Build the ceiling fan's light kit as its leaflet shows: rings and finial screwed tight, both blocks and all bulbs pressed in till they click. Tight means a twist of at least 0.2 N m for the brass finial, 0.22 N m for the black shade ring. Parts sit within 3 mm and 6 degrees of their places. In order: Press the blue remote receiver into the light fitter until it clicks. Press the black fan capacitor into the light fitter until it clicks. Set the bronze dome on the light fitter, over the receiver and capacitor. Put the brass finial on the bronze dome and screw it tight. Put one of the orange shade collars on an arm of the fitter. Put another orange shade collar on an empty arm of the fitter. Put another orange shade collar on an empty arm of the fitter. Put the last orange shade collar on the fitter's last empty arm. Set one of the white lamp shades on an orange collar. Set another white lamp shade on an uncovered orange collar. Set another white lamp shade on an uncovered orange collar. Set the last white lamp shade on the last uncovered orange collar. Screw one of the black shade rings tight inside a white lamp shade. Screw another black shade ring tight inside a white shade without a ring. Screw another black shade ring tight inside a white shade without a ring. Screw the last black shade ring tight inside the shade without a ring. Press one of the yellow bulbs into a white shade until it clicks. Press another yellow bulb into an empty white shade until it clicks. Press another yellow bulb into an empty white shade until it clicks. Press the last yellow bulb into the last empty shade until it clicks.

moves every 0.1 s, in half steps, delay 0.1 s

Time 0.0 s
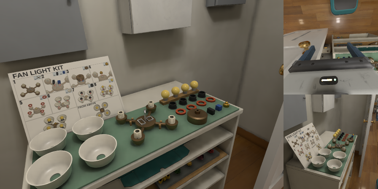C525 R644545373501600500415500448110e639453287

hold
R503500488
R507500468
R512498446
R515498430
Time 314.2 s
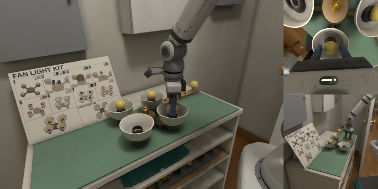C525 R525584387500600500508499600058e563456338

hold
hold
R501472498
R503444503
R514428523
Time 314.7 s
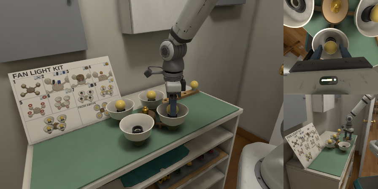C525 R525582387500600500508500600058e564455337

R528434551
R545464583500498500500
R558494602
R563510610499498497500
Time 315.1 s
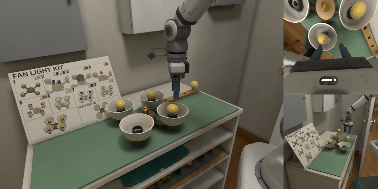C525 R531569398500600501507499600058e570454335

R564514613501496498500
R564516615
R566518616
R564518615501498498500
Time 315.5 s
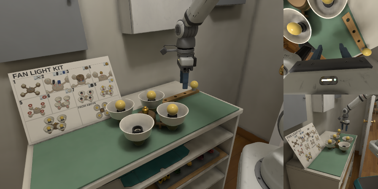C525 R545572422500600500506500600058e570459350

R564518613
R564518613500496500500
R564518613
R562522609
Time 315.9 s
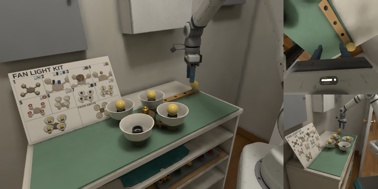C525 R559575446500600499504501600058e573468368

R556528598503498499500
R539536567
R518538534
R503526512
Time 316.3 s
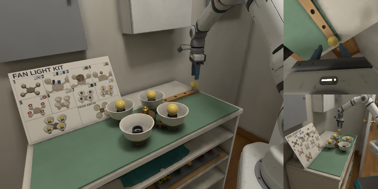C525 R570581466500600499503501600058e577480383

R500512504
R500504500
hold
hold
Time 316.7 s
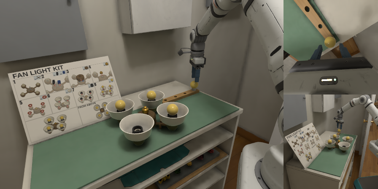C525 R571585467500600500503500600058e577482386

hold
hold
R496522498
R493542497
R494548498
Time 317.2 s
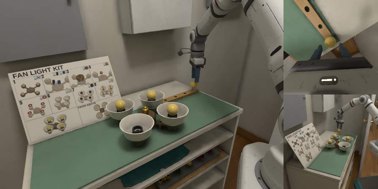C525 R571586467500600500503500600058e577483386

R498538499
R500522500
hold
hold
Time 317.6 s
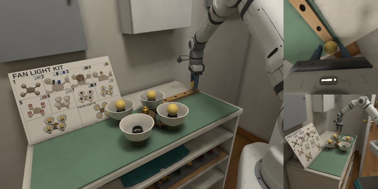C525 R570594467500600500502500600058e576486389

hold
R502500501500500500460
R502500501500500500460
R501500498500500500460
R501498498500500500460
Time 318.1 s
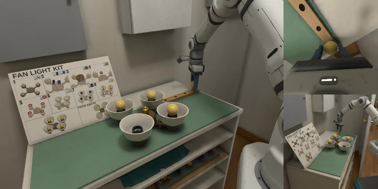C525 R570594467500600500502500600048e576486389

R500498500500500500490
R500500500500500500490
R500500500500500500490
hold
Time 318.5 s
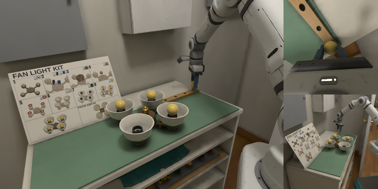C525 R570594467500600500503500600043e576486389

hold
R500500500
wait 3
R498472499
R494444493
R477430468
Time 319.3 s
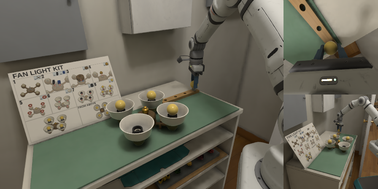C525 R570593467500600500503500600043e576485388

R454434441
R435450418
R426468405
R423478401
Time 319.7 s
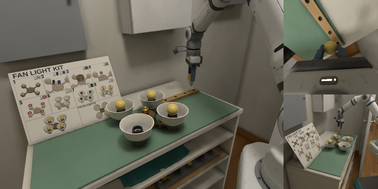C525 R561579456500600501502499600043e573474376

R423480401497498501500
R421480400
R421480400
R421480400
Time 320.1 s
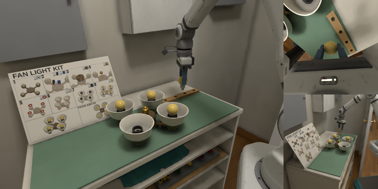C525 R544575434500600500502500600043e568464361

R423480401
R421480400
R421480400
R420480402
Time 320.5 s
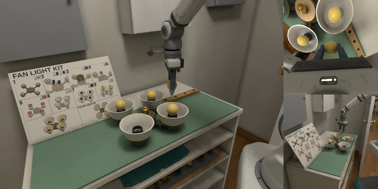C525 R527570413501600500502500600043e564458347

R420482402
R421482400
R421482400
R423488401
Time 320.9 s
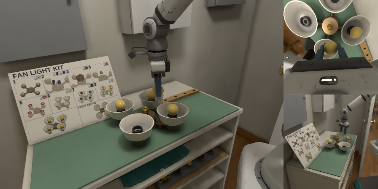C525 R510566392501600501502499600043e562455335

R425500407
R436528422
R450552439
R471552466
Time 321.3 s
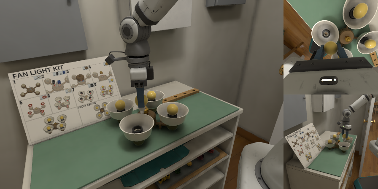C525 R495567373501600501501499600043e558455330

R490538487
R499524497
R500518500
R499512502
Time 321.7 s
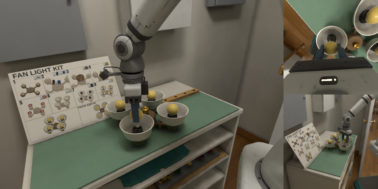C525 R492576368500600500502500600043e552457331

R499506502
R500502500
hold
hold
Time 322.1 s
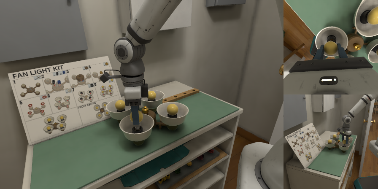C525 R491578368500600500502500600043e551458332

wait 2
R498510504
R499518508
R498516506
R499510502
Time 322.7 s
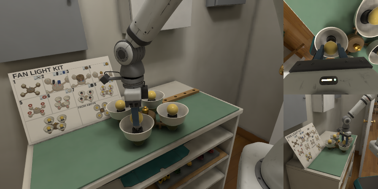C525 R491580369500600500502500600043e550459333

R501510498
R500514500
R500510500
hold
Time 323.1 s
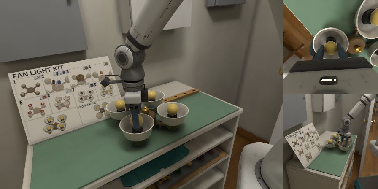C525 R491583369500600500502500600043e548459334

hold
hold
R500508500
R500514500
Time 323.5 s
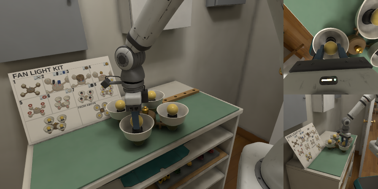C525 R491583369500600500502500600043e548459334

R500516500
R500514500
R500520500
R500524500
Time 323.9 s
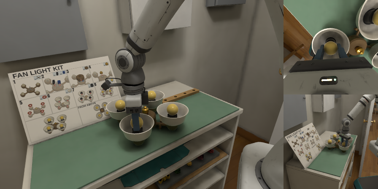C525 R491585369500600500502500600043e547460335

R500524500
hold
hold
R500516500
R500510500
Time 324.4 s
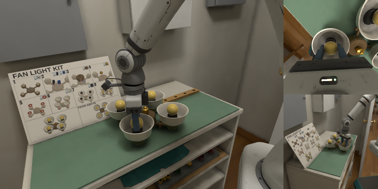C525 R491585369500600500502500600043e546460335

R500502500
R500496500
R500494500
hold
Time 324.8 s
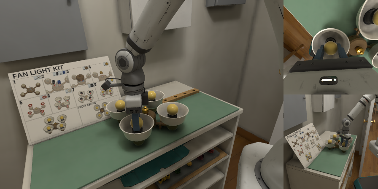C525 R491585369500600500502500600043e547460335

R500494500498500499500
hold
hold
R500494500498500499515
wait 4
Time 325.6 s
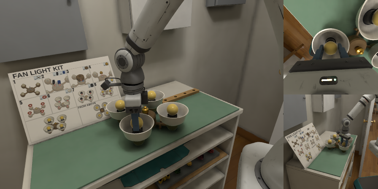C525 R491584369500600500502500600052e547460335

hold
hold
hold
R500476500500500500508
R501450498
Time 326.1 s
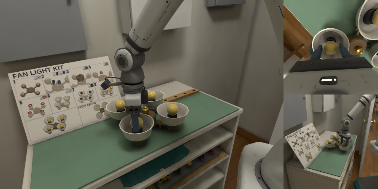C525 R491584369501600499502501600058e547460335

R505428498
R509418495
R521416487
R536416476
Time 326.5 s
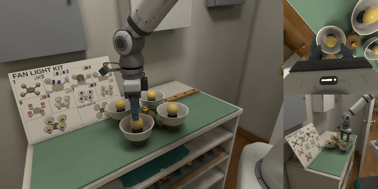C525 R492570369500600500502500600066e555456330

R550420469
R556428466
R547446472
R533462479
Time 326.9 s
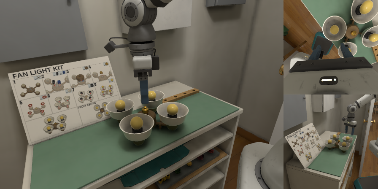C525 R502553363500600500502500600066e572451320

R517482490
hold
hold
hold
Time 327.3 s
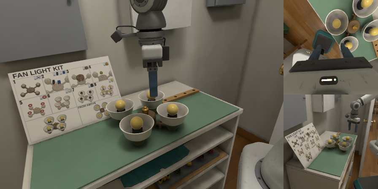C525 R506548360500600500502500600066e578451316

hold
hold
hold
hold
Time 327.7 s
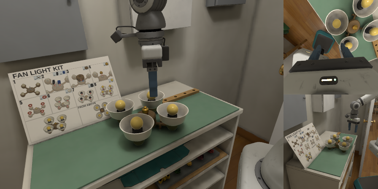C525 R506548360501600500502500600066e578451316

hold
hold
hold
hold
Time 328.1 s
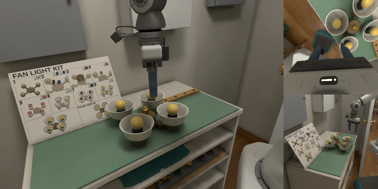C525 R506548360501600500502500600066e578451316

done
